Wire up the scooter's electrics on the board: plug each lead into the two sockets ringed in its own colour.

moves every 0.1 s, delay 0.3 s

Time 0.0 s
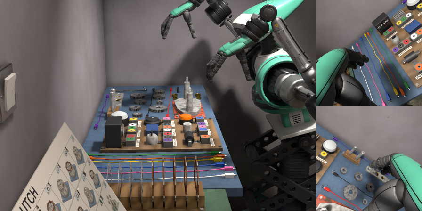C517 R516563704500600500400500504096t515488623i521606624m504606625r487607622l472604602e565547778 L550579594500600500600500495096t515512623i521394624m504394625r487393622l472396602e622599579

hold
R500501500
Re500497502 L500501500e507496501
Re501492504 Le513492501
R500499500e503487505 Le518487502
Re503486505 Le521485503
Re503485505 L500501500e521483503
Re503484505 Le520483503
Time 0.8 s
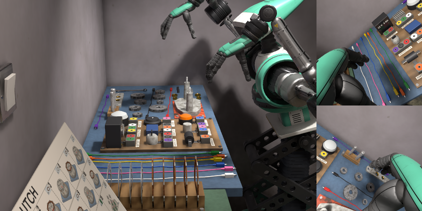C517 R516563703500600500400500504096t515488623i521606624m504606625r487607622l472604602e565546778 L550580594500600500600500495096t515512623i521394624m504394625r487393622l472396602e624597579

R500500501e503484505 Le519483503
Re503486504 L501500500e516485502
R501499500e503489503 L501499500e512488502
Re502492501 Le507493501
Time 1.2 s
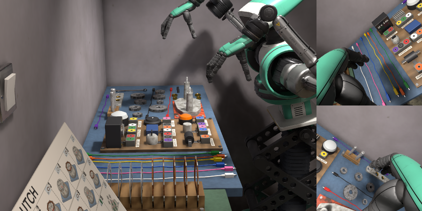C517 R516563703500600500400500504096t515488623i521606624m504606625r487607622l472604602e566539780 L550580594500600500600500495096t515512623i521394624m504394625r487393622l472396602e632591580

hold
hold
hold
hold
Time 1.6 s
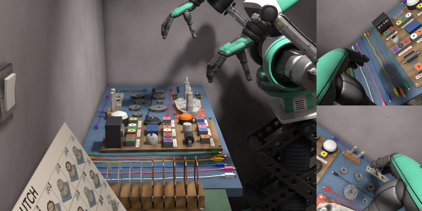C517 R517563704500600500400500504096t515488623i521606624m504606625r487607622l472604602e568535782 L550580594500600500600500495096t515512623i521394624m504394625r487393622l472396602e637586581

hold
hold
Lm500501500
Li498500500m500515500r500508501l500501501
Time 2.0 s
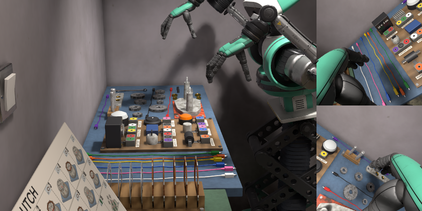C517 R516563704500600500400500504096t515488623i521606624m504606625r487607622l472604602e568535782 L550580594500600500600500495096t515512623i521394624m504394625r487393622l472396602e637586581

Li496500500m500547485r500538496l502520507
Li495500500m501554465r502562471l505552498
Lm502539454r502552451l507561471
Li498500500m502516466r503524452l505539452
Lr501504474l502512465
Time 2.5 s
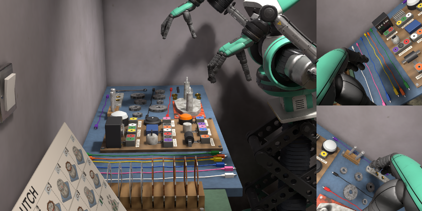C517 R516563703500600500400500504096t515488623i521606624m504606625r487607622l472604602e568535782 L550580594500600500600500495091t515512623i519394624m504417623r487409623l472402605e637586581

Ll500499484
Lr500500498
Rm500499500 Lm500500499l500499497
Ri498500500m500485500r500492501l500499501
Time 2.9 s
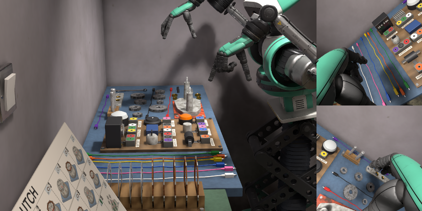C517 R516563703500600500400500504096t515488623i521606624m504606625r487607622l472604602e568534782 L550580594500600500600500495072t515512623i515395624m506456576r490460568l479462565e637586581

Ri496500500m500453485r500462496l502480507
Ri495500500m501446465r502438471l505448498
Rm502461454r503449450l507439471
Ri498500500m502484466r503476452l505461452
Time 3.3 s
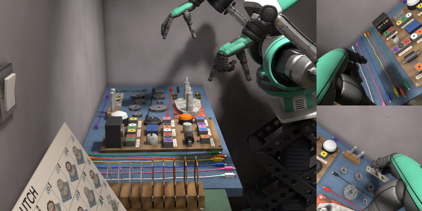C517 R516563703500600500400500504096t515488623i521606624m504605625r487606622l472604602e568534782 L550580594500600500600500495072t515512623i515394624m506456575r490460566l478461560e637586581

Rm501495484l502488465
Rr500500492l500501484
Rr500500498
Rm500500499l500501497
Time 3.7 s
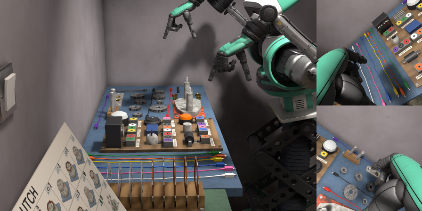C517 R516563703500600500400500504072t515488623i516604624m506545580r490540575l479538577e568534782 L550579594500600500600500495072t515512623i515394624m506456574r490460566l478461560e637586581

R501501498498500499500
R503504495496500497500
R505507491493501495500e498503502
R507510487490501492500e498503502
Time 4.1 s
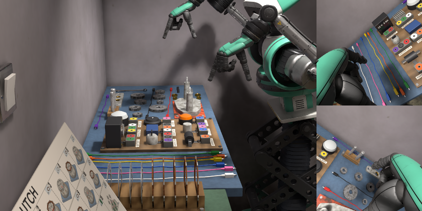C517 R516563703500600500400500504072t515488623i515606624m506543575r490540567l479539561e568534782 L550579594500600500600500495072t515512623i515394624m506456574r490460566l478461560e637586581

R510512484487502490500e498504503
R513513480483503487500e496507505
R516512477480504484500e495508505
R519511473478506481500e495509505
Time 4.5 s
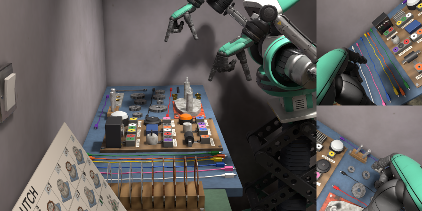C517 R518565700506599491400507505072t515488623i515606624m506543574r490540566l478539560e567536782 L550579594500600500600500495072t515512623i515394624m506456574r490460566l478461560e637586581

R522509471476508477500e494511506
R524506469474510473500e494512507
R524499468472512470500e494513508
R523494469472515465500e493515508
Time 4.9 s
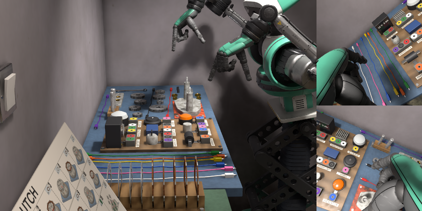C517 R525570689525590465404528506072t515488623i515606624m506543574r490540566l478539560e565538784 L550579594500600500600500495072t515512623i515394624m506456574r490460566l478461560e637586581

R521487470471518460500e493516508
R516481472472521455500e493517509
R508477476472523450500e493520511
R498472481474524446500e494519510
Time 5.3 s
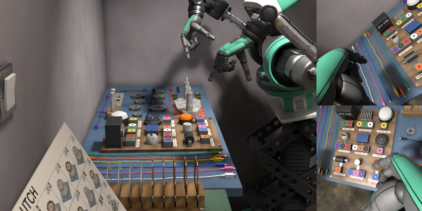C517 R535569675546556431424566502072t515488623i515606624m506543574r490540566l478539560e563543786 L550580594500600500600500495072t515512623i515394624m506456574r490460566l478461560e637586581

R490470488476525443500e496518511
R484465496478523442500e498515511
R481462503479520443500e500513512
R477462508481517443500e502509512
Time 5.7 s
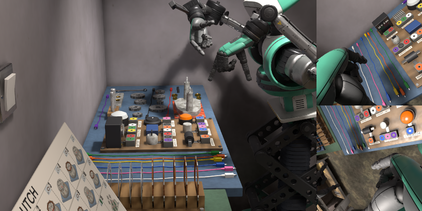C517 R539558664536493407479597485072t515488623i515606624m506543574r490540566l478539560e560550790 L550579594500600500600500495072t515512623i515394624m506456574r490460566l478461560e637586581

R474467512482515442500e502509511
R470472516483514441500e503507511
R467483519484513439500e503511513
R465490521484512438500e504508512
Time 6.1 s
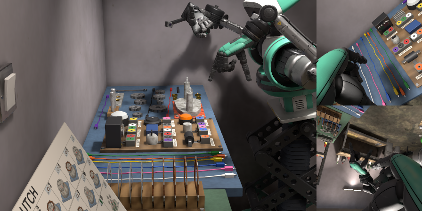C517 R531544664493458410537583458072t515488623i515606624m506543574r490540566l478539560e560555794 L550580594500600500600500495072t515512623i515394624m506456574r490460566l478461560e637586581

R466500522484511437500e503509510
R470507522485510436500
R475517521486508435500
R481521520486507436500
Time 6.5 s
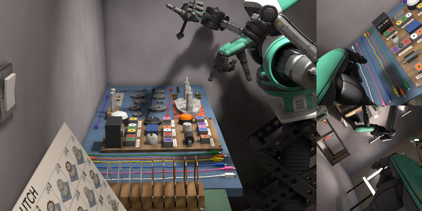C517 R515535672437471428573511432072t515488623i515606624m506543574r490540566l478539560e561557798 L550580594500600500600500495072t515512623i515394624m506456574r490460566l478461560e637586581

R487524520487506438500e504510512
R493523522488505443500e506511514
R497517527489504451500e509512517
R501512531490504459500e511513518
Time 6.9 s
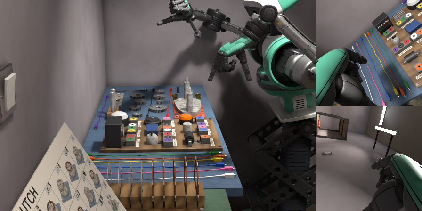C517 R504543681425523438540441430072t515488623i515606624m506543574r490540566l478539560e563560803 L550579594500600500600500495072t515512623i515394624m506456574r490460566l478461560e637586581

R505508532491502464500
R509508528494501465500
R512511515503500469500
R511513501514500477500
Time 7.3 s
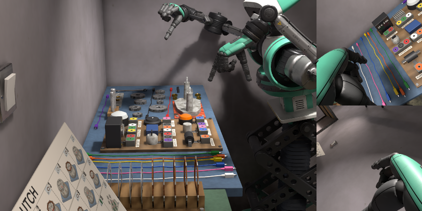C517 R503552689448556435490421440072t515488623i515606624m506543574r490540566l478539560e567565809 L550580594500600500600500495072t515512623i515394624m506456574r490460566l478461560e637586581

R508513492521500484500
R506511493523502488500
R506509497523503490500
R507507501521504491500e492481480
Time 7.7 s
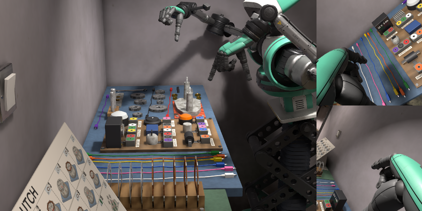C517 R508557698478574437453435440072t515488623i515606624m506543574r490540566l478539560e569566812 L550579594500600500600500495072t515512623i515394624m506456574r490460566l478461560e637586581

R507505504519505492500
R507503505518506493500
R507503505517506494500
R507500505515505495500
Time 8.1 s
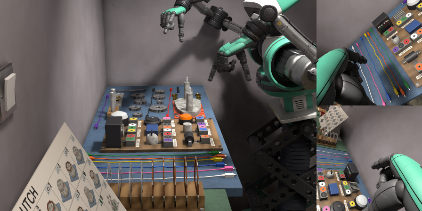C517 R511562697490592463442464427072t515488623i515606624m506543574r490540566l478539560e565557804 L550579594500600500600500495072t515512623i515394624m506456574r490460566l478461560e637586581

R506500506512505496500
R505499506510505497500e499491490
R504499505509504498500e499493491
R504498504507503498500e499494492
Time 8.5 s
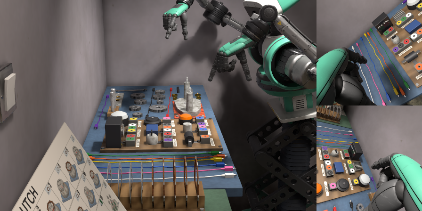C517 R514563700496599485434487426072t515488623i515606624m506543574r490540566l478539560e565550797 L550580594500600500600500495072t515512623i515394624m506456574r490460566l478461560e637586581

R503499503505502499500
hold
hold
hold
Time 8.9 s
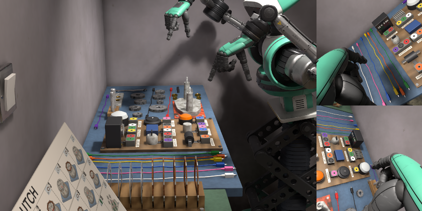C517 R516563703500600498430498429072t515488623i515606624m506543574r490540566l478539560e564546794 L550580594500600500600500495072t515512623i515394624m506456574r490460566l478461560e637586581

hold
L500500500
L500502501502499500500
L501504501503499499500
L501505502504498499500e500507500
L501506502505498499500e499509500
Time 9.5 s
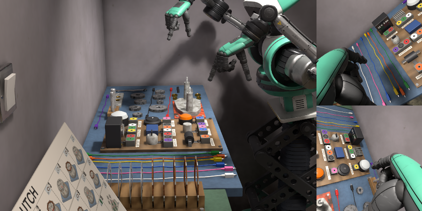C517 R516563703500600500429500430072t515488623i515606624m506543574r490540566l478539560e564546793 L550579594500600500600500495072t515512623i515394624m506456574r490460566l478461560e637586581

L501508503507498499500e500508501
L501509503508498498500e500508500
L501511505509497498500e500510501
Re499501499 L500511506510497497500e498512501
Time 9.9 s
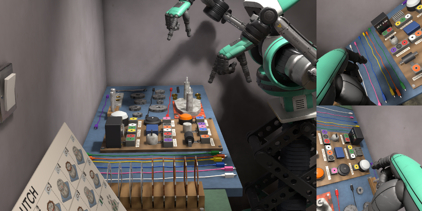C517 R516563703500600500429500430072t515488623i515606624m506543574r490540566l478539560e564546793 L550581595501600505600499498072t515512623i515394624m506456574r490460566l478461560e637588581

L500514508512497497500e499515502
L499513509513497497500e498515502
L499515511514497496500e496516502
L499516514515497495500e493518502
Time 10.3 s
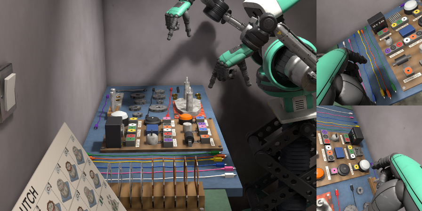C517 R516563703500600500429500430072t515488623i515606624m506543574r490540566l478539560e564547793 L551586597504598518600496501072t515512623i515394624m506456574r490460566l478461560e637592581

L497515516516498495500e493520503
R500499500 L496515519516498495500e492521504
L495514521517499495500e490520504
L495514525518500494500e488522505
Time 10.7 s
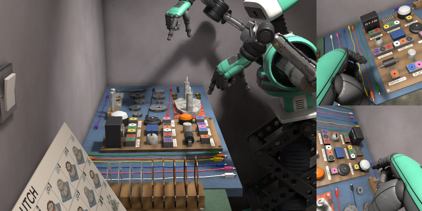C517 R516563703500600500429500430072t515488623i515606624m506543574r490540566l478539560e564546793 L551591602508593536599490504072t515512623i515394624m506456574r490460566l478461560e636598582

L494512528518501493500e485523505
L493510531518502492500e482523506
L493509534518503491500e480523507
L493506538518505490500e477522508
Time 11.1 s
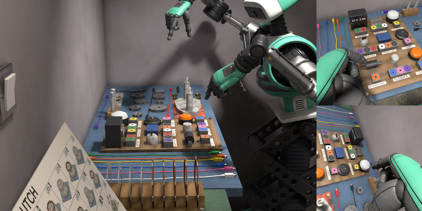C517 R517563703500600500429500430072t515488623i515606624m506543574r490540566l478539560e564546793 L549597611514581557598481502072t515512623i515394624m506456574r490460566l478461560e632607584

L494503541518507490500e474521508
L494500544517508489500e471521509
L495497546515509489500e468519510
L497494549513511488500e466516512
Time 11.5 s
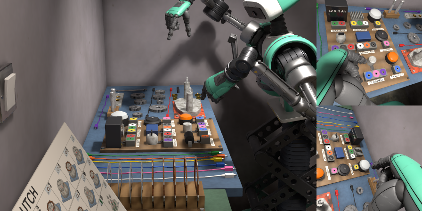C517 R516563703500600500429500430072t515488623i515606624m506543574r490540566l478539560e564546793 L547600626526562574595470492072t515512623i515394624m506456574r490460566l478461560e624616587

L500492550511513488500e464513513
L504490551509514488500e462510513
L507488552507515487500e460507514
L510487552504516487500e459504515
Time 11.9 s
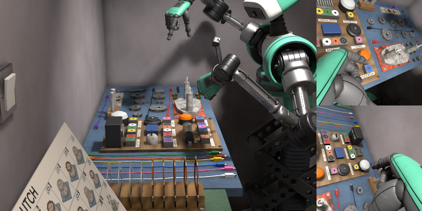C517 R516563703500600500429500430072t515488623i515606624m506543574r490540566l478539560e564546793 L546598642542542580588460475072t515512623i515394624m506456574r490460566l478461560e611623590

L514486551501517487500e458498515
L519487550497518488500e458494515
L522488548494518488500
L525489545491517489500
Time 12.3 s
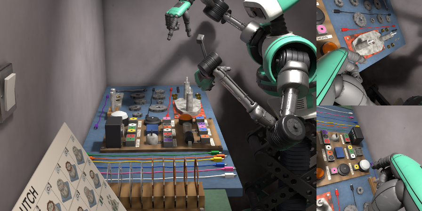C517 R516563703500600500429500430072t515488623i515606624m506543574r490540566l478539560e564546793 L549594662564524573572449453072t515512623i515394624m506456574r490460566l478461560e595626596

L528492541487516490500e461481516
L530496537484516491500e462476514
L532500533481515492500e464472514
L532504529478513493500e467470516
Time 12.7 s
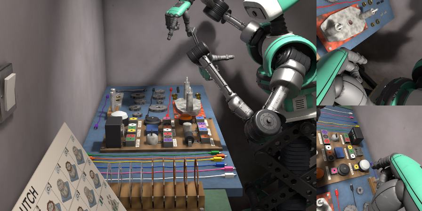C517 R516563703500600500429500430072t515488623i515606624m506543574r490540566l478539560e564546793 L559588683585514551546434441072t515512623i515394624m506456574r490460566l478461560e578622603

L531507524476511495500e470466516
L530511519474509497500e473463515
L528515514472507498500e476462514
L525517509471505500500e480460514
